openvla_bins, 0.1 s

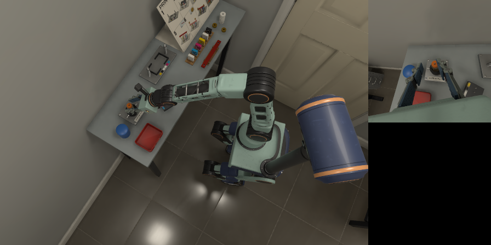R -246 -79 1191, -68 8 73, 22 -93 31, 44. Base. Camera 1252, 0 -31 -95

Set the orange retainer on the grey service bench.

130 126 128 128 125 130 81 128 128 128
